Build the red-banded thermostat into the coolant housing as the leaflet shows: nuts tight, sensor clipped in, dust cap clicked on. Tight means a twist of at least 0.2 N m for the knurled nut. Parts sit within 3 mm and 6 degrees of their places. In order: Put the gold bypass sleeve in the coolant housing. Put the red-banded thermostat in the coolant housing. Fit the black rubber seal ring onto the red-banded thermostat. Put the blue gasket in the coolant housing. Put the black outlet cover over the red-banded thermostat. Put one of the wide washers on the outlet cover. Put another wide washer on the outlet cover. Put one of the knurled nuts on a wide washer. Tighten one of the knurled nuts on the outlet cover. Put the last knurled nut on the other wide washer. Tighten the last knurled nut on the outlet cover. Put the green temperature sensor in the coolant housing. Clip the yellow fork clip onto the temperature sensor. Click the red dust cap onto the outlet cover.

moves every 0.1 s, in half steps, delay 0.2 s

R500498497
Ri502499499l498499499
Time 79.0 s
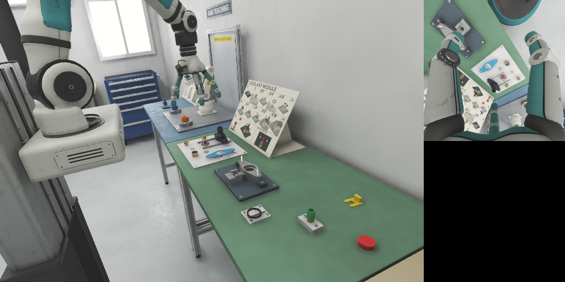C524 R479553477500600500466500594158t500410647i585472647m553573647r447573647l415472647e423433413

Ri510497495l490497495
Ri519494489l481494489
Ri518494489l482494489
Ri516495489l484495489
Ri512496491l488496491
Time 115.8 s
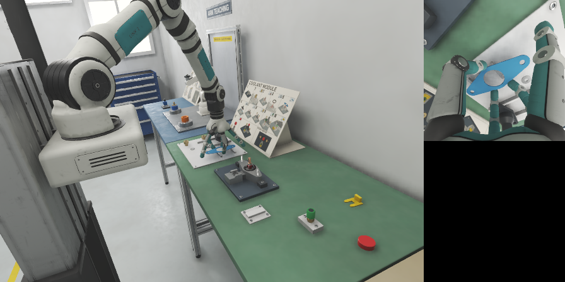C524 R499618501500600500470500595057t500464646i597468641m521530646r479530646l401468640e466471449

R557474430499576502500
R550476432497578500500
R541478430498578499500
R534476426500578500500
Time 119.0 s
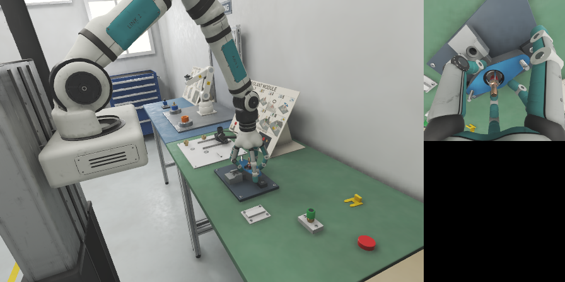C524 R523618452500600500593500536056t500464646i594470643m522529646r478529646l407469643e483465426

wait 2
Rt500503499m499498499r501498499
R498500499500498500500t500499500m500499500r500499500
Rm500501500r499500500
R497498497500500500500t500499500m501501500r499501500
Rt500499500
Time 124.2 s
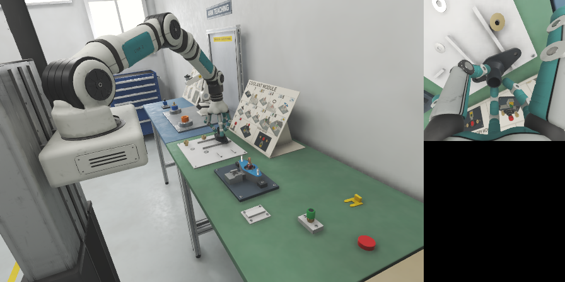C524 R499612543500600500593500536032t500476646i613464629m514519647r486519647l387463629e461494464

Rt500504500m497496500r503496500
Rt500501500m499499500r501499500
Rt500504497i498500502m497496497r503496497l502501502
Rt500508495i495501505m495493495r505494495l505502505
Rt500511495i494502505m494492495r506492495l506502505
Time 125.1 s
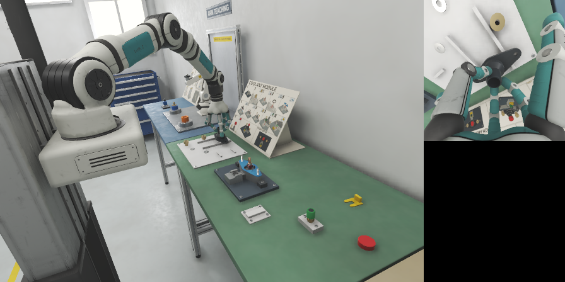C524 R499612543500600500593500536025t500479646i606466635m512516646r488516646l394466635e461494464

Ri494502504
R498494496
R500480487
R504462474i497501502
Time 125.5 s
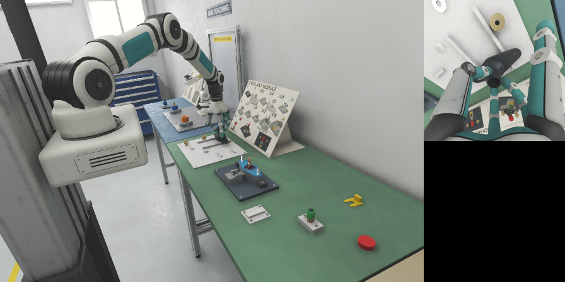C524 R499612543500600500593500536025t500479646i598468641m512516646r488516646l400468640e461494464

R514456444i496501502
R522462409
R528468387
R528470380i497501501
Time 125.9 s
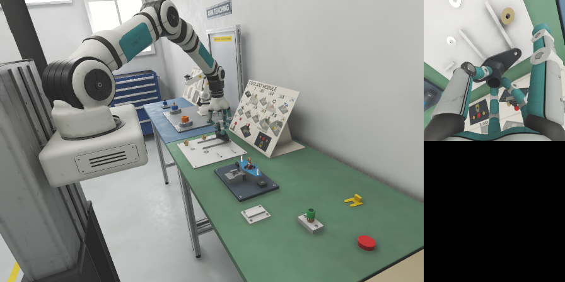C524 R502605531500600500593500536025t500479646i594469643m512516646r488516646l400468640e462481458

R528472380499502502500
R530474378i496501502
R530476378
R530476378
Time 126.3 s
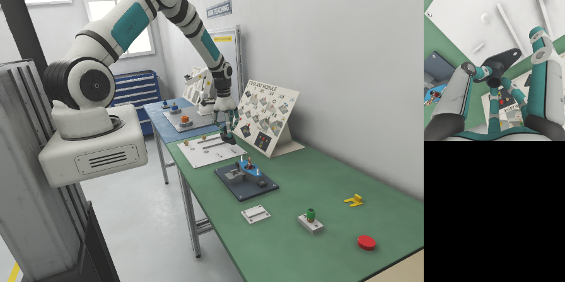C524 R509599506500600501593500536025t500479646i591470644m512516646r488516646l400468640e466465445

R530474378
R530474378
R530478378
R530482378
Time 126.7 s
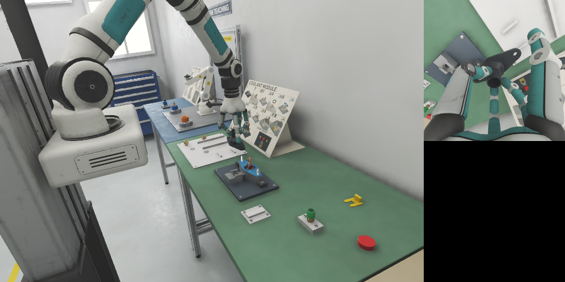C524 R516594480500600501593500536025t500479646i589471645m512516646r488516646l400468640e468455431

R527494384
R523508399
R514524434
R507532470
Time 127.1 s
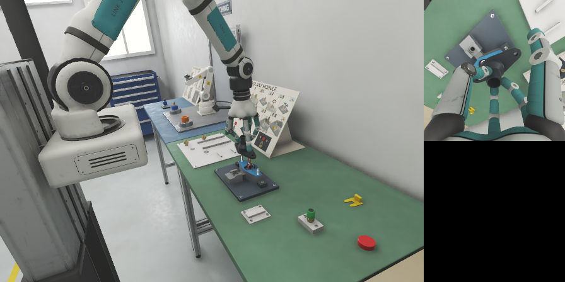C524 R522593455499600501593500536025t500479646i589471645m512516646r488516646l400468640e470450419

R501524490
hold
hold
hold
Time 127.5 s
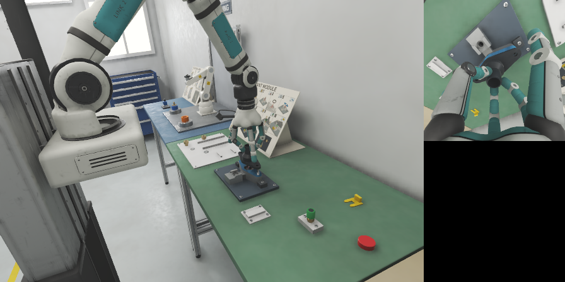C524 R523598452499600500593501536025t500479646i589471645m512516646r488516646l400468640e473452419

R500498497
R501500498
R501504498501500498500
R501506498
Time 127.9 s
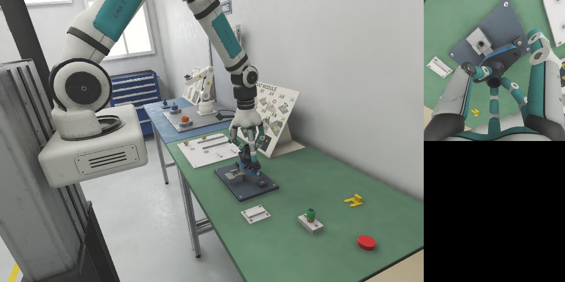C524 R523598452500600500593500536025t500479646i589471645m512516646r488516646l400468640e474452419

R500506497
R500508497
R498508499
R498508499
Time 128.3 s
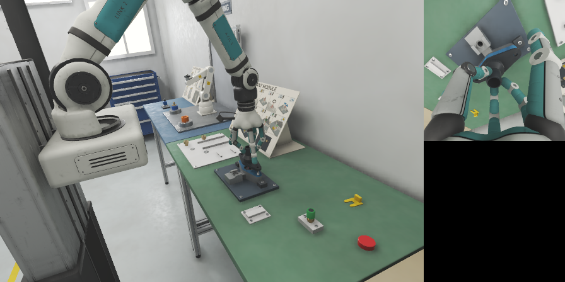C524 R523600452500600500593500536025t500479646i589471645m512516646r488516646l400468640e475453420

R498508499
R500508497
R500508497r506494496
R500508497
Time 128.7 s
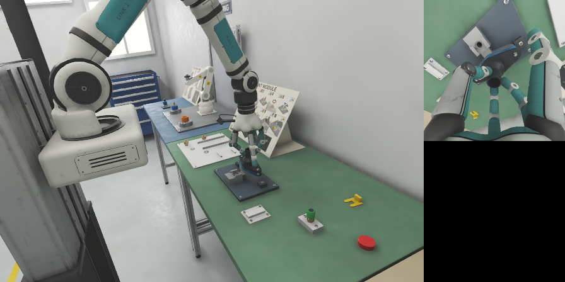C524 R523603452500600500593500536025t500479646i589471645m512516646r488516646l400468640e476455421

R498508499
R497508497
R498506496
R498504496
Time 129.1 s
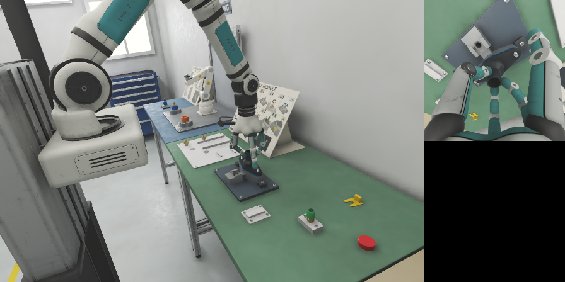C524 R523605452500600501593500536025t500479646i589471645m512516646r488516646l400468640e477456422

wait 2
Rt500505498i501500499m496496497r503496498l499500499
Rt500489503i507498496m507511504r492511504l496499497
Rt500462508i513496492m522531507r478531507l491497493
Rt500442504i517495489m536550502r464549502l489496491
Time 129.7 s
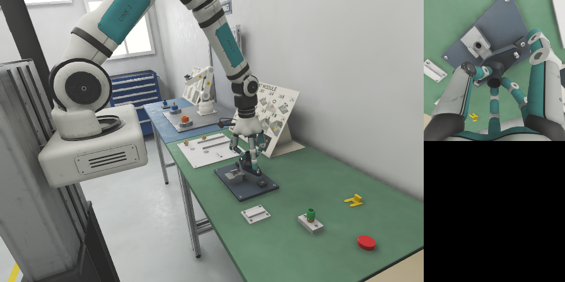C524 R523605452500600501593500536025t500479646i590471645m512516646r488517646l400468640e477456422

Rt500449498i516495489m533545496r467545496l490497492
Rt500468494i512496491l495498495
Rt500485495m510513495r490514495l497499497
Rr496505498
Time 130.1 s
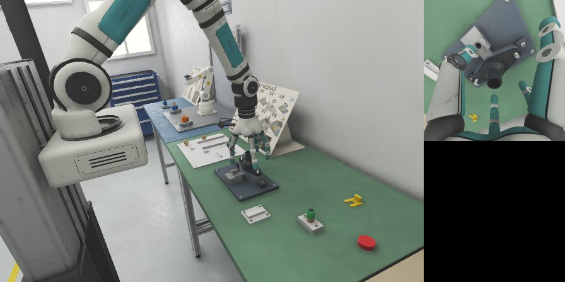C524 R523606452500600500593500536143t500420650i609465633m546564650r453564650l389464631e477457422

hold
hold
R499484502t500508500m498497500r502497500
R495472509t500512500m496494500r504494500
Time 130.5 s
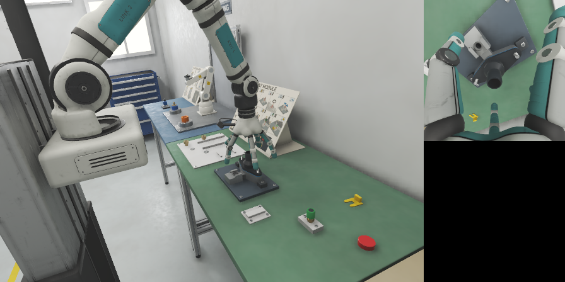C524 R523606452500600501593500536158t500410647i612463630m553572647r447572647l387464629e477457422

R485478530t500511500m494492500r506492500
R476494553t500508500m494492500r506492500
R470508572t500506500m494492500r506492500
R467514579500502500500t500505500m494492500r506492500
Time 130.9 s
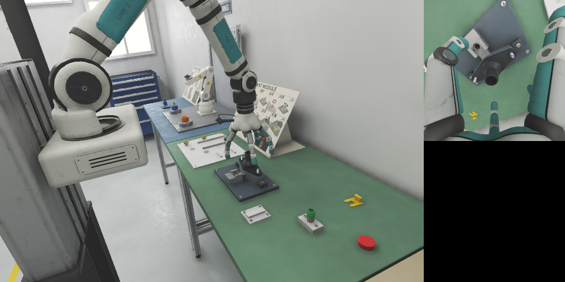C524 R521602456500600501593499536143t500423647i612463630m547565647r453565647l387463629e474455424

R464518580t500504500m494491500r506491500
R462520578502502501500t500505500m494491500r506491500
R458522577502502501500t500506500m493491500r506491500
R454520576t500507500m493491500r507491500
